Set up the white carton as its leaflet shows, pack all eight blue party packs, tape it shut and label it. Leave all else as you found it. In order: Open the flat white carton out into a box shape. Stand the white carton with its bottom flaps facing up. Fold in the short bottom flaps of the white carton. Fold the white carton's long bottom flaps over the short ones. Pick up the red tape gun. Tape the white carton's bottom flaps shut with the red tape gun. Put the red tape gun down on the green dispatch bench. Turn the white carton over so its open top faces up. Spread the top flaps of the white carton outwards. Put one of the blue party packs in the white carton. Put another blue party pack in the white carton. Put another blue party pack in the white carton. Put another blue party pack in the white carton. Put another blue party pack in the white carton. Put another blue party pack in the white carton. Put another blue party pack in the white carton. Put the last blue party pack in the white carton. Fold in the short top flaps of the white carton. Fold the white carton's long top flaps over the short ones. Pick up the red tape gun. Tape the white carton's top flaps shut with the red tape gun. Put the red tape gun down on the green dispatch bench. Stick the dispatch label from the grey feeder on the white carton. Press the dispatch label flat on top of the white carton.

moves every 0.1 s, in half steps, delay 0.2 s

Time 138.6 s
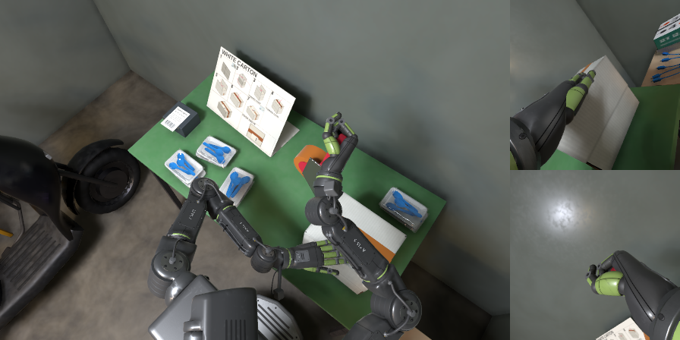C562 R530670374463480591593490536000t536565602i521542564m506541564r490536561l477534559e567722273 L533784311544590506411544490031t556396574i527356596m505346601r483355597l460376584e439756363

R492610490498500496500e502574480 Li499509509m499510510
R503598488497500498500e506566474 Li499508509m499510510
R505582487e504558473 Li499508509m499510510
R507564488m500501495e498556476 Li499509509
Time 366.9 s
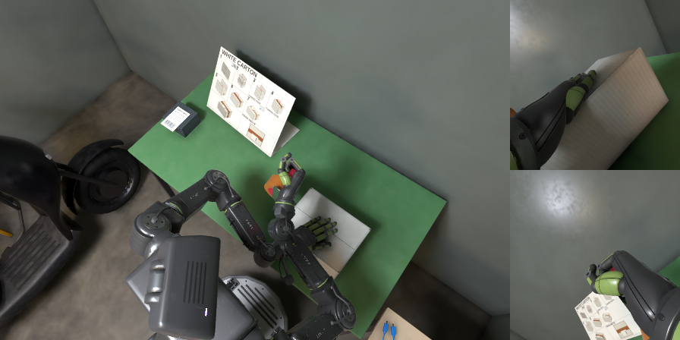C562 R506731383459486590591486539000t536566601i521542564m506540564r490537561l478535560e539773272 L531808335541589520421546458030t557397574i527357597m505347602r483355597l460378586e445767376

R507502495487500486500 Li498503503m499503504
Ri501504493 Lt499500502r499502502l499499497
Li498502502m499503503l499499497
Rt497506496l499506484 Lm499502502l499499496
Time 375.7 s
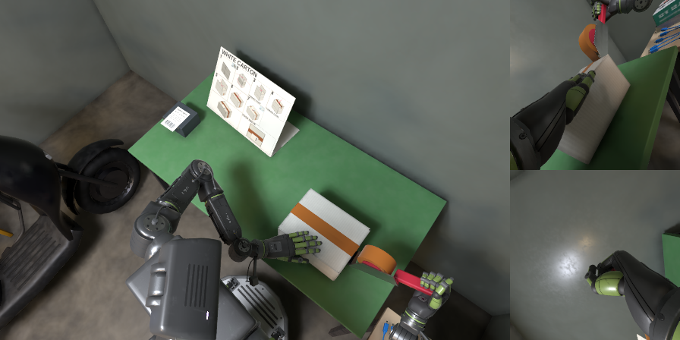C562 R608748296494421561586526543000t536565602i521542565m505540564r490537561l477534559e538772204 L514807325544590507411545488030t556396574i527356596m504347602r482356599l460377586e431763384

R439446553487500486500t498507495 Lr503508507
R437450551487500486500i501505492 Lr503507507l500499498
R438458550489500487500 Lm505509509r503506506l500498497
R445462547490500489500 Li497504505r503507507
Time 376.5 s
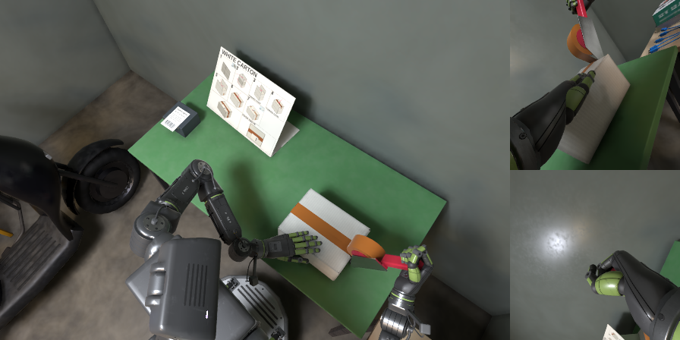C562 R589732313472446579592509538000t536566601i521542564m505541564r490537561l477534559e541768203 L513807325544590506411544488030t556396574i527356596m504346602r483355598l460378587e431763384

R489414507494500494500 L491460520m504509508l500500499e502456524
R478400515493502492500t498506497m501502496 L489442526m502507506r500503502e500448528
R475400515493502492500r500506488 L491442523i501497497m498499499r498497497e498454524
R479412513492500493500 L494456515i502496496m496493493r497495494l499500500
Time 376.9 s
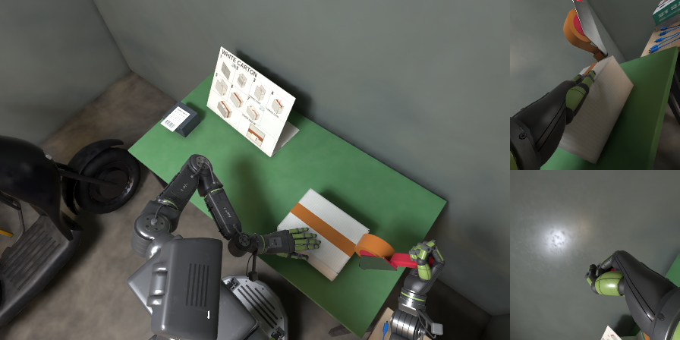C562 R589717313469452582592505538000t536566601i521542564m505541564r490537561l477534559e546760200 L512802328540592506409540488023t556396574i524361601m509355610r486361604l461379588e431759387

R485432510494500494500 L496474507m496492492r497495494l499497496
R490454506495500497500 Lm497494494l499497496
R494474503 Li501499499r499498498
hold
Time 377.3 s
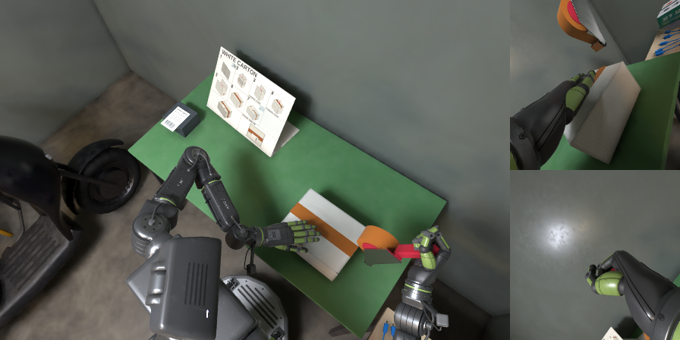C562 R586701316467457584593502537000t536565602i521542564m506541564r490537561l478534559e552751202 L511794330539592505409539488028t556396574i526357597m505349604r483357598l460379588e430752391

Rm500501495
hold
Rl500506485
hold
L499500502
Rt497506496
hold
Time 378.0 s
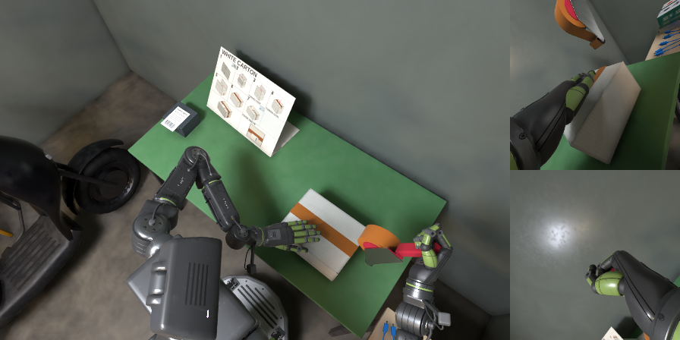C562 R585699316467458584593502537000t536565602i521542564m506540564r490537561l478534559e553749202 L511794330539592505409539488030t556396574i527356597m504347602r482355597l460379588e430751391

hold
Rl499506485 Lt504502501i500501501l500500499
Rm500502496 Lt524521509i498504504m500503502r501501501
Lt529554526i496508507m500509505r502504504l502499499
Rt498505497 Lt509586538i495511508m500514505r504508505l505497497
Lt466603533i496509506m500518503r504508505l507495495
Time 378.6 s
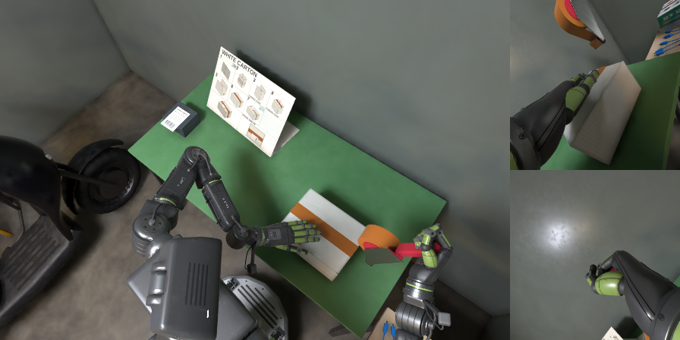C562 R585699316467458584593502537000t536566602i521542564m505540564r490537561l478534559e553749202 L512794331539592505409539488036t569405578i526359599m504349604r483355597l461381590e430751391

Lt435591511i498506504r503509503l506495494
Lt443558495r502506502l504496495
Lt467529488m499502500
Rm500501496 Lt488511492
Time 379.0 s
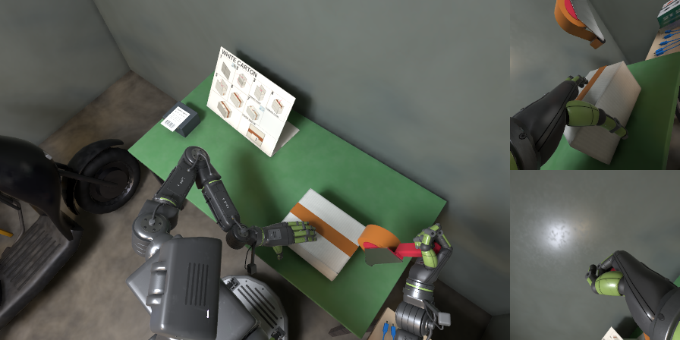C562 R585699316467458584593502537000t536566602i521542564m505541564r490537561l478534559e553749202 L512794331539592505409539488096t537518617i521369607m505368608r487366604l468377586e430752391

Lr500501500
Lm500501500
L499490502495496501500t499496504i500507505m500506505r500506505l502505505
L503478506485492505500
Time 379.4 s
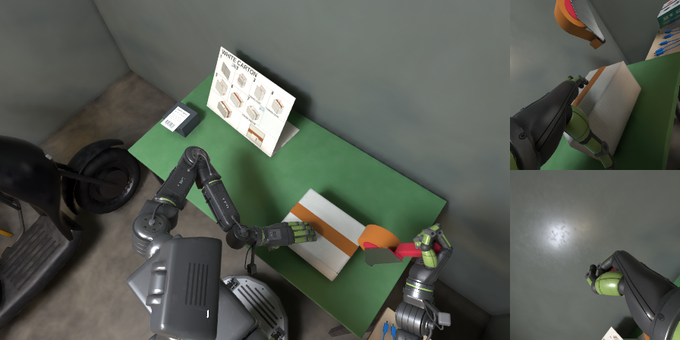C562 R585699316467458584593502537000t536566602i521542564m505540564r490537561l478534559e553749202 L512794331539592505409539488096t516536607i521370607m504369608r488369604l470377586e430751391

R484490500497502501500 L509462512475484511500i500506505m500505504
R464480502496506500500r499506488 L512448519467478518500t500497503i500504504m500505504r500504504
R437464500491506499500e500506504 L515436522460472521500t500497502i500502502e513450514
R414450501484504500500e507474495 L515432525456470520500t500497502m500502502e513446514
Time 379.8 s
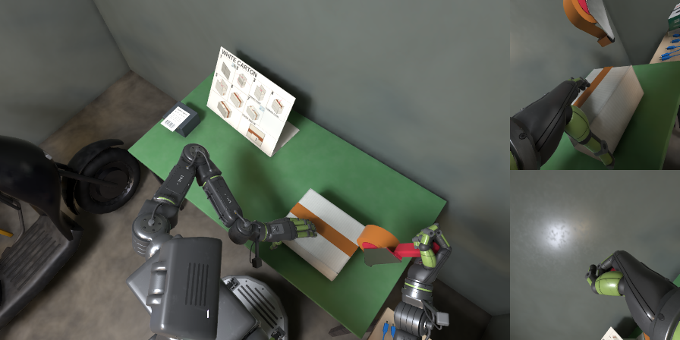C562 R584699316468459585593502536000t536566602i521542564m505540564r490537561l478534559e553749202 L513789332533594496408531475096t515532611i521377612m504375613r488374609l472384593e430749392

R399442499475496495500e517428480 L516430523453468521500t500497501i500503501m500501500l499497497
R396442500472484488500e516398468 L515432522453470521500t500499501i500501500r500501500
R405450500472474481500e511398477 L513436521457472521500t500499501i500502501m500501500
R418462501476468477500e507424488 L510446518464476518500t500495503i500503502m500502501
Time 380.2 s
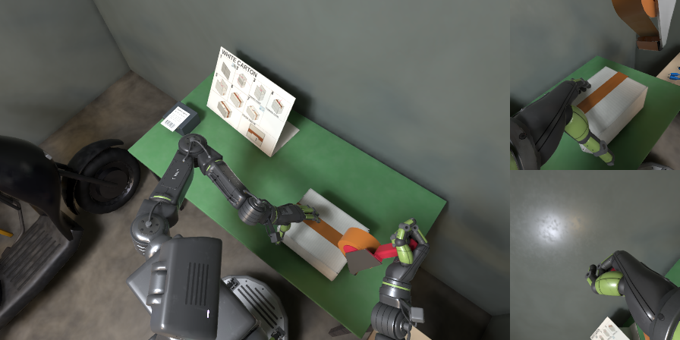C562 R566689316466472590593504536000t536566602i521542564m505540564r490536561l478534559e554744201 L517775336522593470414504449096t515529613i521380615m504378615r488377612l472384593e432738395

R429470503481464473500e514466513 L510452515468480516500t500489505i500506503m500504501
R433474503484462472500e525506545 L509454517468478516500t500502499i500498499m500499500
R437480505488462470500 L511444520461474519500t500504498
R441486505493462468500 L514438524455470522500
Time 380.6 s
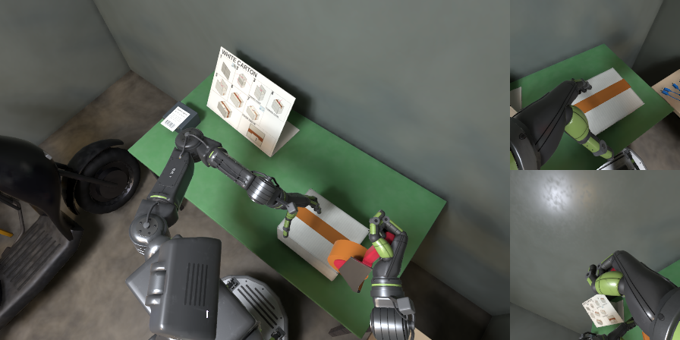C562 R548683316442494582582496557000t536566602i521542564m505540564r490536561l478534559e556729199 L519763339517585449425477438096t515522617i521384617m504381616r488378612l472383593e433732396

R443490506496460467500t499505498 L514434524452470523500i500498499
R441492505498458464500 L513434521453470521500
R440496504500456461500 L511434520453470521500
R439500506503456460500r500506488 L511434520452468523500
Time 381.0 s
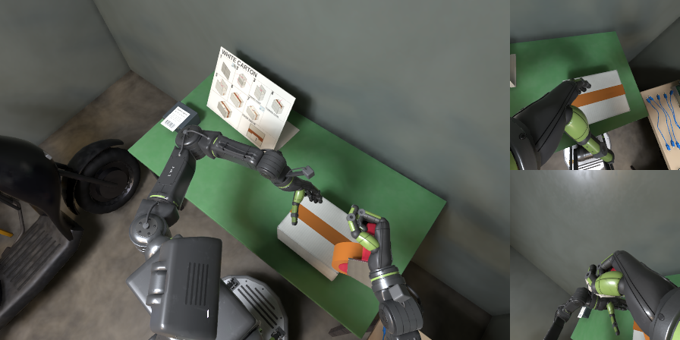C562 R535682317422513561559483579000t536565602i521542564m505540564r490536561l478534559e562734212 L523750344518566427445445437096t515528614i521379614m504378615r488378612l472383593e434728396

R438502508506454457500t498505496 L511434520454468524500
R436504507509452457500i500504492 L511434520455470522500
R436506507513450454500 L511436520453470521500
R437506505516450454500t498505497 L509436519453468521500
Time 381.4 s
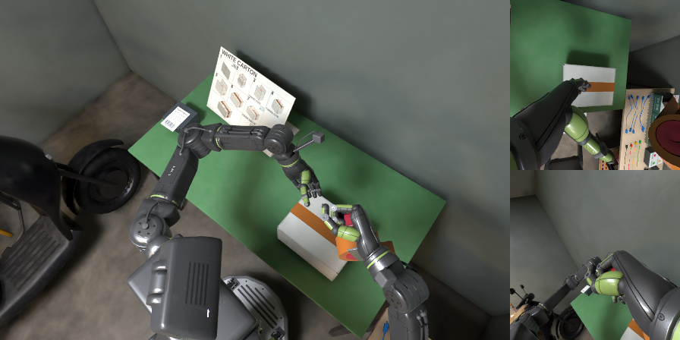C562 R522683317413536533522467592000t536565602i521542564m505540564r490537561l478534559e566737232 L526735348527542413471418451096t515528614i521379614m504378615r488378612l472383593e437725395

R440504504516452456500i501504492 L509434519453468521500
R447502504516458461500 L509436517455470522500
R460502502514468469500 L508442514457474521500
R473500498510478478500 L507448511462476517500
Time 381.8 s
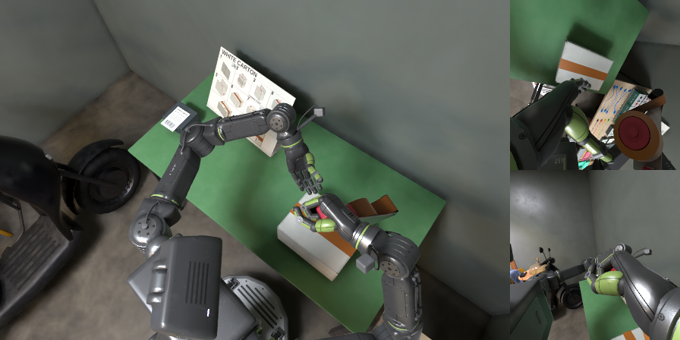C562 R510686317420559508477457587000t536566601i520542564m505540564r490536561l478534559e566734253 L530721352543516411495402479096t515528614i521379614m504378615r488378612l472383593e439723395

R488498497t498504498 L505460507472482512500
L502474504484488507500
L503488499494494503500
R499496497503500495500
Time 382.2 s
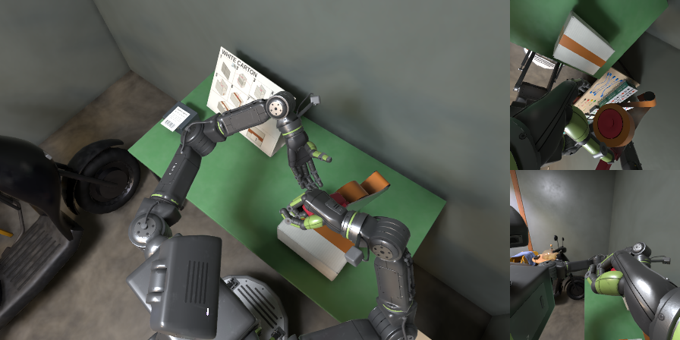C562 R505687317426567500460456580000t536566601i521542564m505540564r490537561l478534559e565731262 L532710355556501417508400504096t515528614i521379614m504378615r488378612l472383593e440721394

R498496499l500506485 L497498498
Rt498504498
L500498493e504496500
Ri501504493 L510496476497500501500e513496498
